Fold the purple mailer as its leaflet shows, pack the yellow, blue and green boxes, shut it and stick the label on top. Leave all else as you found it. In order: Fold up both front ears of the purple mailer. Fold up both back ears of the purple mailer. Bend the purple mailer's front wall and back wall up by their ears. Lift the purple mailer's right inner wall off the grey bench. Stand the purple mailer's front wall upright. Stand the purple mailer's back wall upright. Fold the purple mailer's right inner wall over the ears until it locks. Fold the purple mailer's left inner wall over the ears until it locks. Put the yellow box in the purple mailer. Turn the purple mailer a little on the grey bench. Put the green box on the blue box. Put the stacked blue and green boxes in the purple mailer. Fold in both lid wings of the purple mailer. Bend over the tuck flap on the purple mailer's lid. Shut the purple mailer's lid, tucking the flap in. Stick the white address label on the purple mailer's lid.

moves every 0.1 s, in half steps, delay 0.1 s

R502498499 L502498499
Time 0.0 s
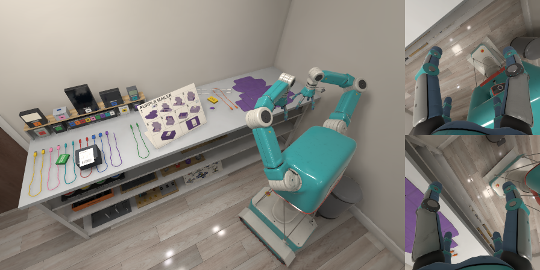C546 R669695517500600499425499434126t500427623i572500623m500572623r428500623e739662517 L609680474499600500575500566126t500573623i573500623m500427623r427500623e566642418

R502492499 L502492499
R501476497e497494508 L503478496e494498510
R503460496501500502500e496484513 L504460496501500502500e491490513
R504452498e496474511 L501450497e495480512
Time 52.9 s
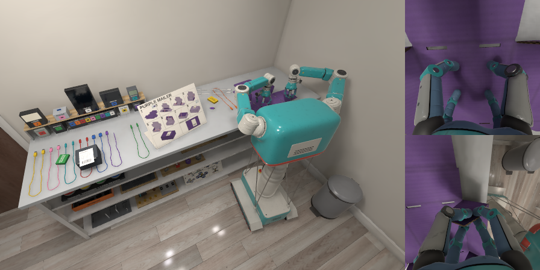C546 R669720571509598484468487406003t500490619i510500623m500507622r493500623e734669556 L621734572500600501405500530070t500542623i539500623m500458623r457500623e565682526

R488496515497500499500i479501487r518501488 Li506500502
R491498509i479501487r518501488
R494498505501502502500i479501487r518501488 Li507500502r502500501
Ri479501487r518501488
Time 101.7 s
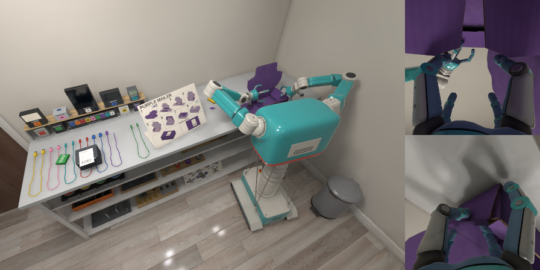C546 R663723580476584549410500457025t500487617i573500621m500525622r446500618e747670548 L614706565587510548460572557098t500556623i556500623m500444624r445500623e516663507

L502508499
L502506499
L501506497
L499506498
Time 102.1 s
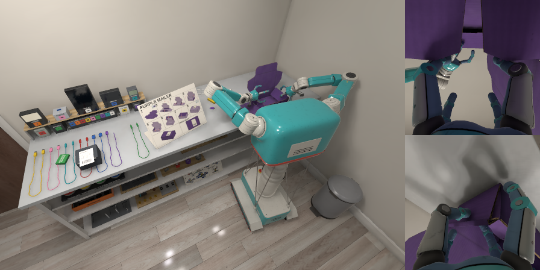C546 R663723580476584549410500457025t500487617i573500621m500525622r446500618e747670548 L615707565587510548460571558096t500554623i556500623m500444624r445500623e516664507

hold
hold
L499506498t500497500i494500500m500506500r506500500
L499508498t500491500i489500500m500511500r511500500
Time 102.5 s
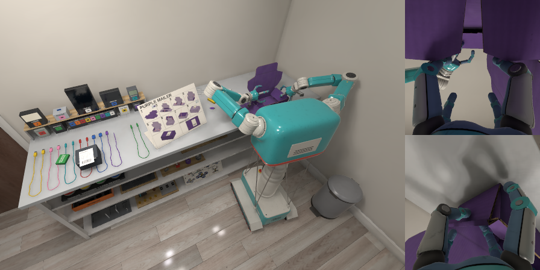C546 R663724580477584549410500457025t500487617i573500621m500525622r446500618e747670548 L614707565587510548460571558096t500554624i555500623m500444624r445500623e516664507

hold
L502506499t500494500i496500500m500504500r504500500
L502506499t500501500
L501506497t500491499i478500496m500522496r522500496
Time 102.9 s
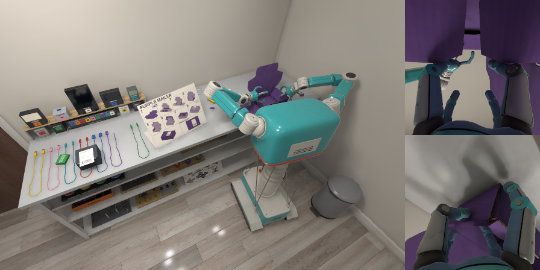C546 R663724580477584549410500457024t500487617i573500621m500525622r446500618e747670548 L614708565587510548460572557077t500544624i544500623m500454624r454500623e516664507

L501508497t500473492i458500483m500545483r544500483
Lt500467488i455500478m500548478r547500478
L501502497t500506501i513500503m500488503r488500503
L501500497500500500500t500522505i532500510m500468510r468500510
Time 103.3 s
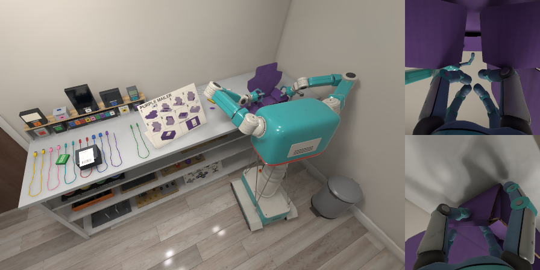C546 R663724580477584549410500457024t500487617i573500621m500525622r446500618e747670548 L614710565587510548460572557012t500518616i507500610m500493610r492500610e516665507

Lt500525507
Lt500515502i520500503
R500498500 L501500497500500500500t500510500i515500501
L501502497t500509500i515500500
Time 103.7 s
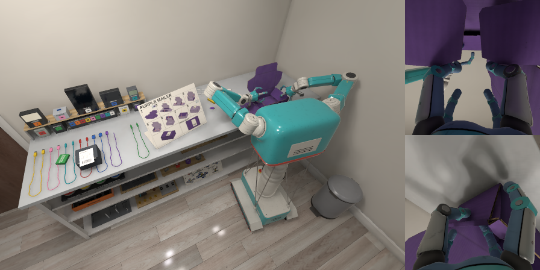C546 R663723580476584549410500457025t500487617i573500621m500525622r446500618e747670548 L614709565587510548460572557069t500541623i535500623m500458623r458500623e516665507

Lt500508500i514500500
Li513500499
Lt500504500i512500499
hold
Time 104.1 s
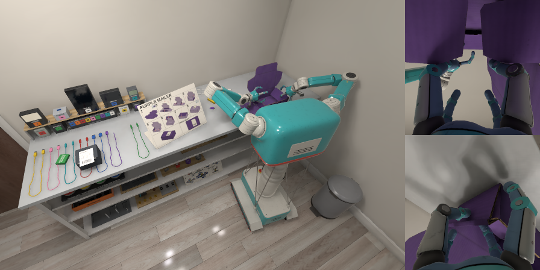C546 R663723580477584549410500457025t500487617i573500621m500525622r446500618e747670548 L615708565587510548460572557076t500546623i544500623m500457623r457500623e516665507

R499498498 L499514498t500502499
R501500497 L498520496499500503500i507500499
Li507500499
Lt500504500
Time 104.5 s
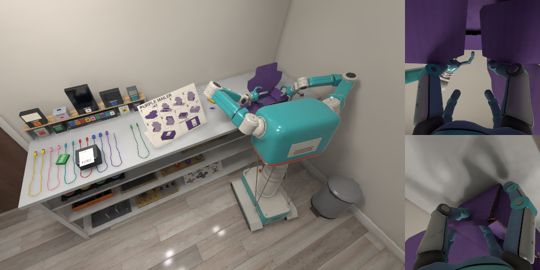C546 R663723579476584549410500457025t500487617i573500621m500525622r446500618e747670548 L615709565587510548460571557073t500544623i544500623m500457623r456500623e516665507

hold
hold
L498520496497500499500t500493500i494500500m500508500r508500500
L498522496495500498500t500488500i489500500m500512500r512500500
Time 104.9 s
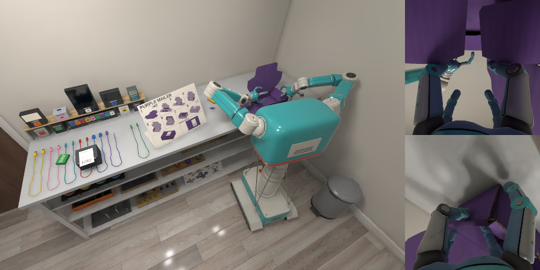C546 R663724579476584549410500457025t500487617i573500621m500525622r446500618e747670548 L615709565587511548460571557073t500543623i543500623m500457623r457500623e516665507

L500522496495500498500t500495500i496500500m500506500r506500500
L501516497496500497500t500486497i480500494m500523494r523500494
L503512496t500472488i465500480m500540480r540500480
Lt500467483i461500473m500544472r544500472
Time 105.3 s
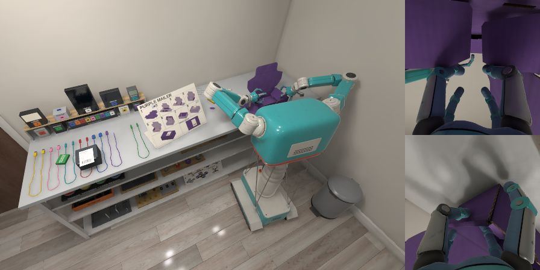C546 R663724579477584549410500457025t500487617i573500621m500525622r446500618e747670548 L614712565587512548460574554043t500529622i523500621m500472621r472500621e516666507

L499504498t500480490i477500486m500527485r527500485
R499498498 L499502498t500519509i524500512m500478512r477500512
Lt500523510i530500513m500476512r474500512
L502500499t500526510i535500512
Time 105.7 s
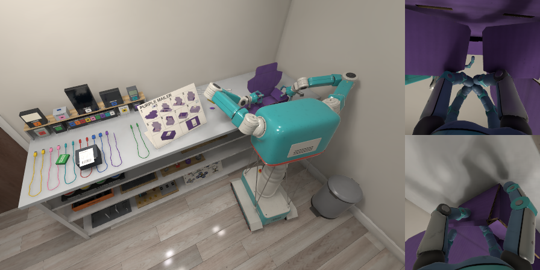C546 R663724579477584549410500457025t500487617i573500621m500525622r446500618e747670548 L614713565587511548461574555014t500515618i510500616m500488617r489500616e516668508

Lt500518505i529500506r486500504
Lt500513503i519500502
L499498498
R500498500 L499496498t500509501i505500500
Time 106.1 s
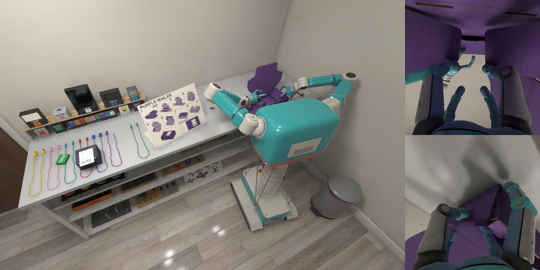C546 R663724579476584549410500457025t500487617i573500621m500525622r446500618e747670548 L615713564587511548461574555049t500532624i542500625m500470623r469500623e516668508

L498496501i500500499
L498496501t500506500i496500499
Li492500499
Rt500496503 Lt500503500i489500499
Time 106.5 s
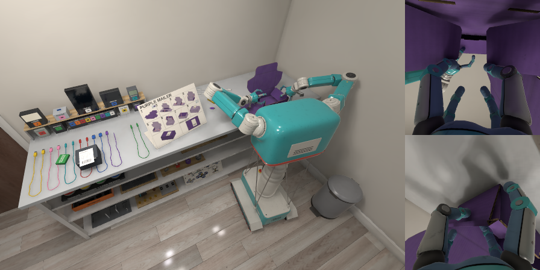C546 R663724579476584549410500457025t500487617i573500621m500525622r446500618e747670548 L615712564587511548461574555053t500536624i542500624m500469623r469500623e516667508

Rt500493504 Lt500502500i490500499
Rt500490505 Lt500501500
Rt500497501 Lt500501500
Rt500501499 Lt500501500
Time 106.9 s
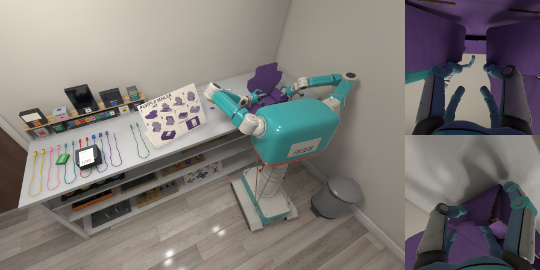C546 R663724579476584549410500457032t500479621i573500621m500525622r446500618e747670548 L615712565587511548461574555052t500535624i532500623m500469623r469500623e516667508

Rt500504498 Lt500500501
L496492496t500499500
L488486495
L485478492t500498499
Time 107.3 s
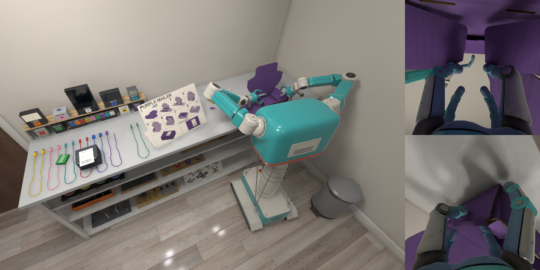C546 R663724579476584549410500457029t500482620i573500621m500525622r446500618e747670548 L614712564587511548460574555051t500534624i531500623m500469623r469500623e515667507

Rm500498500 L487474491503502501500t500498499
L492470497504506503500t500498500
L498470501504512504500
L501476502504510504500
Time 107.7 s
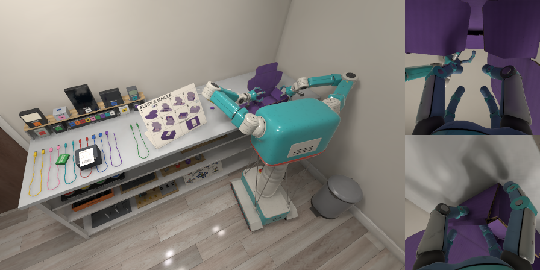C546 R663724579477584549410500457028t500483620i573500621m500524622r446500618e747670548 L611706563589512545461572557049t500532623i531500623m500469623r469500623e513664504

L500486500504506503500
hold
L502496499
L502496499
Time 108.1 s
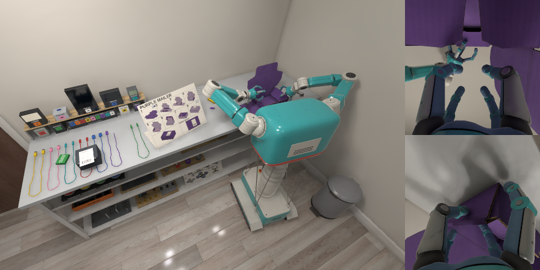C546 R663724579477584549410500457028t500483620i573500621m500524622r446500618e747670548 L611704563590512542463570560048t500531623i531500623m500469623r469500623e513660504

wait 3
Lt500518499i518500500m500482500r483500500
Lt500527500i521500501m500479501r478500501
Li522500501m500478501r478500501
Lt500515500i517500499m500482499r482500499
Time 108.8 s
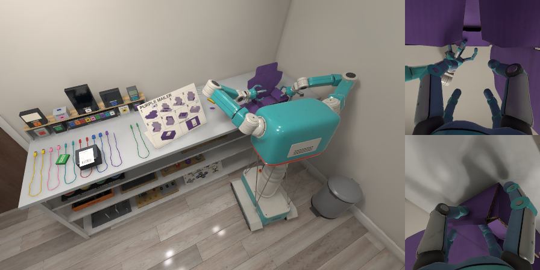C546 R663724579477584549410500457028t500483620i573500621m500524622r446500618e747670548 L611704563590512542463570560081t500550624i546500624m500455624r455500624e514660504

Lt500510500i513500499m500486499r486500499
Lt500509500i511500499m500489499r488500499
Lt500509500i508500500m500492500r491500500
Li507500500m500493500r493500500
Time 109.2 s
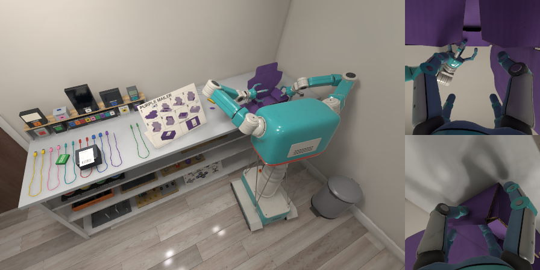C546 R663724579477584549410500457028t500483620i573500621m500524622r446500618e747670548 L611704563590512542463570560112t500564624i562500623m500439623r438500624e514660504

Li505500500m500495500
hold
Lt500499500
hold
L502498499
L504502500
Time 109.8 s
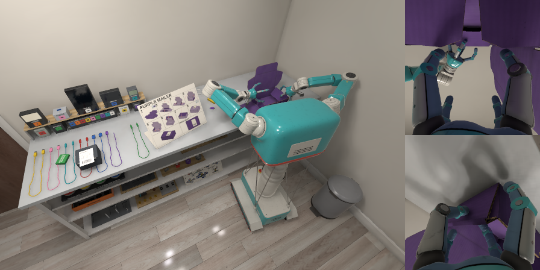C546 R663724579476584549410500457028t500483620i573500621m500524622r446500618e747670548 L611704563590512542463570560121t500567624i568500623m500432623r432500624e514660504

L507508501
L505512502
L504512500501498502500
L502514499t500502499
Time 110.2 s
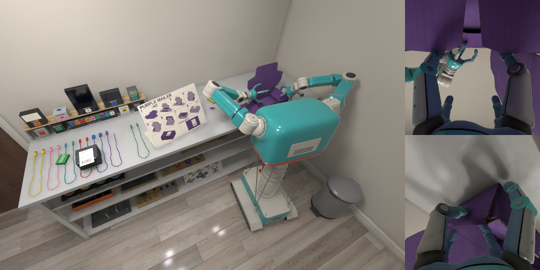C546 R663724579477584549410500457028t500483620i573500621m500524622r446500618e747670548 L612706564590512542463570561120t500566624i567500623m500432623r432500624e514662505

Rm500498500 L500518500t500503498
Rm500496500 L500520500t500507497i504500498e505506506
Rm500495500 L499520498t500511496i508500497
Rt500501499 Lt500517494i513500495
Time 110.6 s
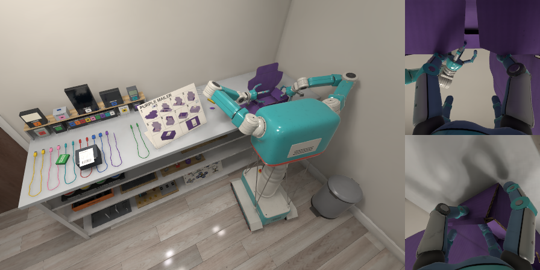C546 R663724579477584549410500457027t500482620i573500621m500523623r446500618e747670548 L613707564590512542462569561116t500562624i562500625m500432623r432500624e515663506

Rt500502499 Lt500521492i518500493
Rt500503498 Lt500522491i520500492
Rt500504497
Rt500505496 L497522499496500500500t500495501i499500500m500501500r502500500
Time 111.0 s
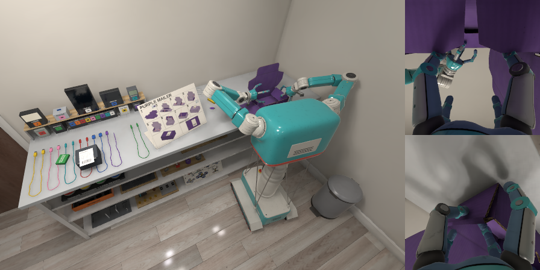C546 R663724579476584549410500457026t500483619i573500621m500522623r446500618e747670548 L613706564590512543462569562126t500573622i567500623m500432623r432500624e515663506

Rt500505497 Lt500485502i492500500m500507500r506500500
hold
Lt500495500i499499499m500507500r506500500
Lt499501499i504497499m500504500r505500500
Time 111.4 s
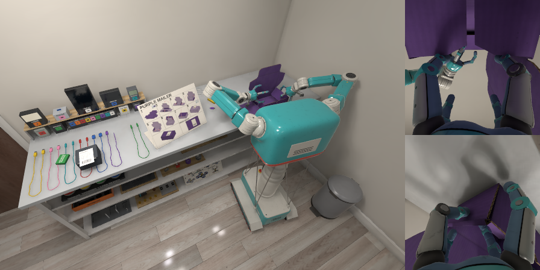C546 R663724579477584549410500457024t500485618i573500621m500522623r446500618e747670548 L613708564590512542462569561105t500557624i557500624m500439623r438500624e515663506

Lt499501499i507495498m500503500
Lt499499499i509494498
hold
hold
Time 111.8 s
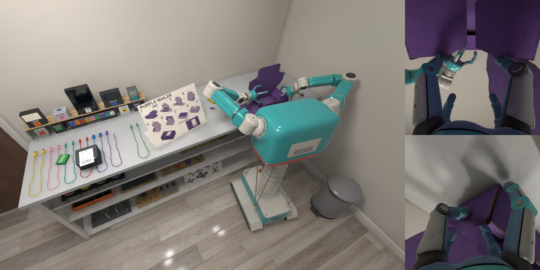C546 R663724579477584549410500457024t500485618i573500621m500522623r446500618e747670548 L613708564590512542462570561101t500556623i557500624m500442623r442500624e515663506

hold
Rt500501506m500491501 L500508496
Rt500512503m500489499
Rt500513501
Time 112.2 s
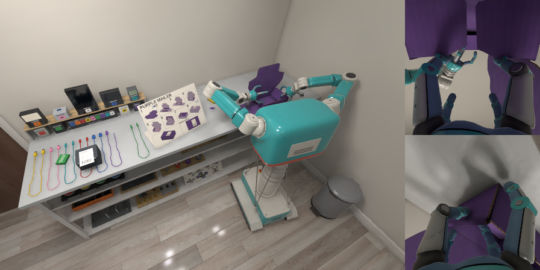C546 R663724579476584549410500457023t500484621i573500621m500520624r446500618e747670548 L613708564590512542462570561100t500555623i557500624m500442623r442500624e515663506

Rt500513497m500492498
Rt500510496m501493498
Rm501493498
Rm501494498
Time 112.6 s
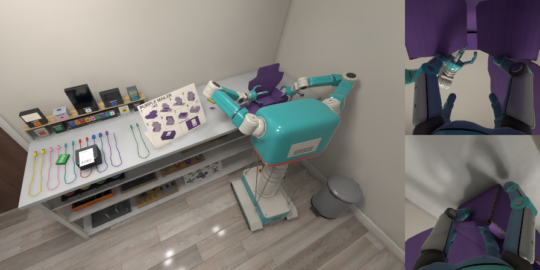C546 R663723580477584550410500457015t500490623i573500621m500518625r446500618e747670548 L613708564590512542462570561100t500555623i557500624m500442623r442500624e515663506

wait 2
L499510498498500501500
R496500497500498500500 L500514496497500499500
R496498497500492496500 L500518496497500499500
R499496498500486491500 L500520496
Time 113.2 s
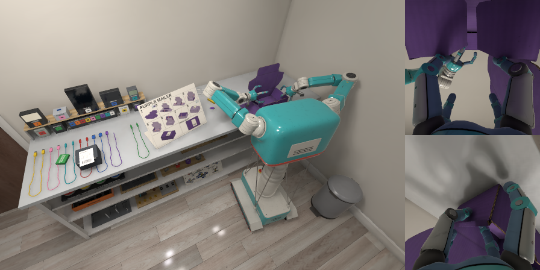C546 R663723580477584550410501457015t500490623i573500621m500518625r446500618e747670547 L613708564590512542462570560099t500554623i557500624m500442623r442500624e515664506

R500494500500480487500 Li511500498
R501492502502472481500 L500516496496500502500t500505500i512499497
R500494504503468479500 Li513499497
R496496509503468479500 L500516496498500501500i514498497
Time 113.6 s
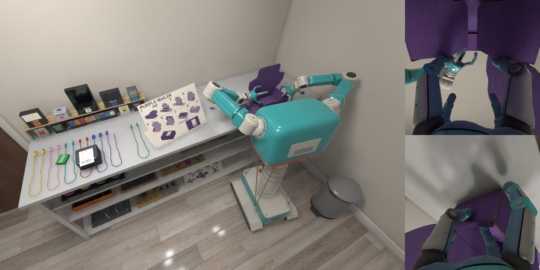C546 R663723580478586547418510444013t500492623i573500621m500519626r446500618e747669548 L613709564590512542463571560096t500552624i554500625m500442623r442500624e515664506

R494498514503468480500 Li515498497
R492500515502468481500 Li515498496
R492504515500468482500e483492511
R494508514500468482500
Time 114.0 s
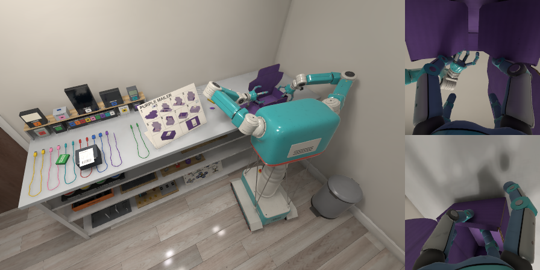C546 R662723582480588543436522426011t500494622i573500621m500518626r446500618e745669549 L613709564590511542463571560097t500553624i554500625m500442623r442500624e515664506

R494510514500470482500
R495514512498472483500
R495518512496482488500t500502499
R496520513496492493500
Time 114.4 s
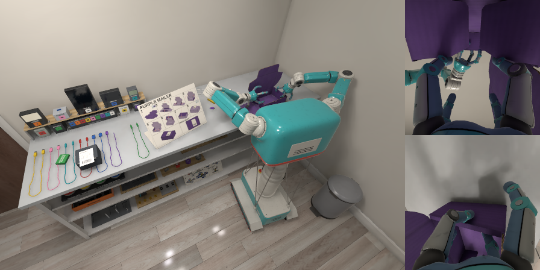C546 R661725585482591538458528414009t500495621i573500621m500518625r446500618e741668552 L613709564590511542463571560098t500553624i554500624m500442623r442500624e515664506

R496520513496496496500
R496518513
R498514510497502499500
R498510505
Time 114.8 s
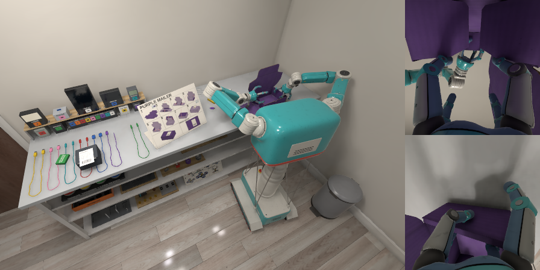C546 R660728587484592535463527411011t500495621i573500621m500519625r446500618e739669554 L613709564590511542463571559098t500553624i553500624m500442623r442500624e515664506

hold
hold
hold
Rt500490504i486500503m500486496r509500505
Rt500485505i478500505r508500505
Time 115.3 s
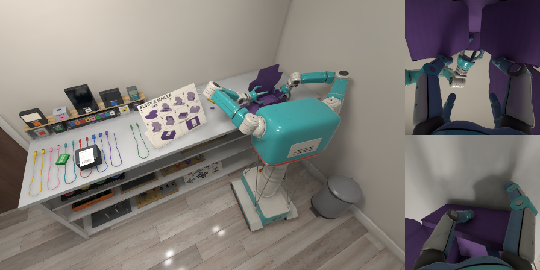C546 R660729588484593534463526411011t500495621i573500621m500519625r447500618e739670554 L613709564590511542463571559098t500553624i553500624m500442623r442500624e515664506

R502504504t500482506i478500504m500486496r508500505
Rt500492502i482500503r508500504 L499514498
Rt500504499i484500502r508500504
Rt500510497i485500502r509500504
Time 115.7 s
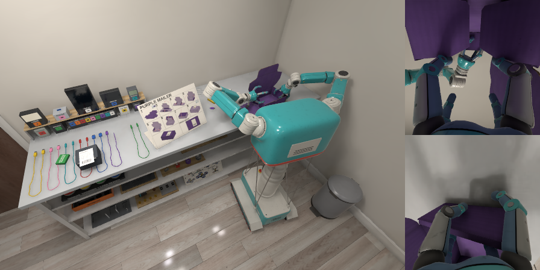C546 R659729588484593534463526411020t500479626i550500626m500513625r455500624e738670554 L613709564590511542463572559097t500553624i554500624m500442623r442500624e515664506

Rt500509497i485500501r510500502
Rt500506498i485500500r513500501
Rt500504499i485500500r515500500
Rt500506498i485500499r515500499
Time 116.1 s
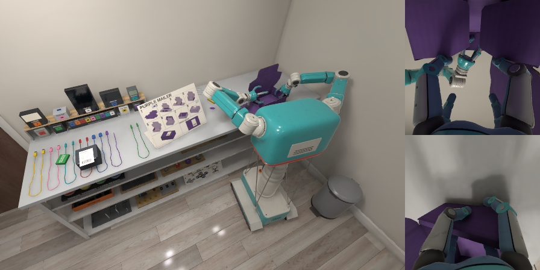C546 R659729588484593534463526411011t500488624i533500627m500513625r467500627e738670554 L613709564590511542463572559097t500553624i554500624m500442623r442500624e515664506

Rt500507497i485500498r515500498
Rt500508496i484500497r516500497
Rt500506497i491500498m500493498r510500498
R505502502502500499500t500502499i502500500m500498499r498500500
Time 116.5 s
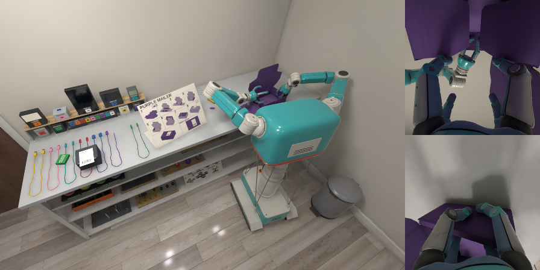C546 R659729588484593534463526411010t500489624i516500625m500513625r482500626e738670554 L613709564590511542463572559097t500553624i554500624m500442623r442500624e515664506

R504502503504498500500t500498501i510500502m500501500r492500501
R502504504505496502500
R502506504504496503500t500499500i505500501
R499506503504496503500i500500501r499500500
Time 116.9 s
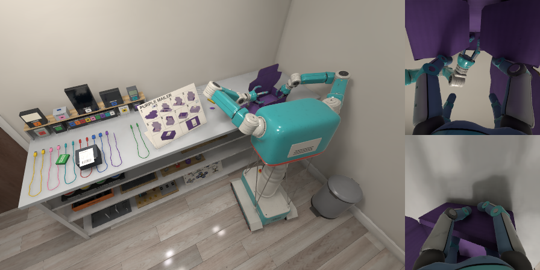C546 R659730588482592536465528411014t500488624i523500627m500515625r477500627e739671554 L613709564590511542463572559097t500553624i554500624m500442623r442500624e515664506

R498504501505496502500m500498499r502500500
R498502501505496502500
R497502504506496504500i499500500
R497504504506494504500m500498499
